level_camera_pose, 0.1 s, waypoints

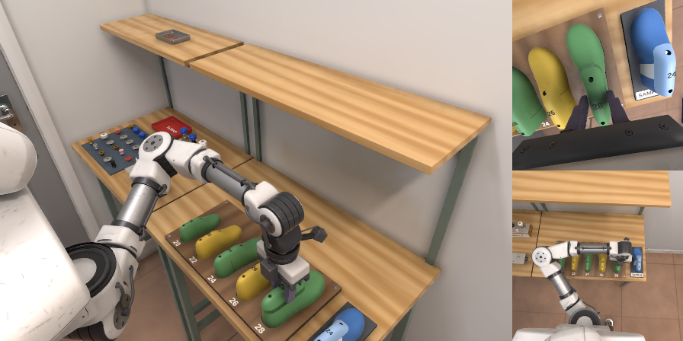R 18 680 486, 0 100 0, 60 0 -80, 34. Base. Camera 765, -3 59 81, 100 6 0
R505670372500600500560500420034 B500500500

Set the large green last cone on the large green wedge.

R505671372500600500559500420024
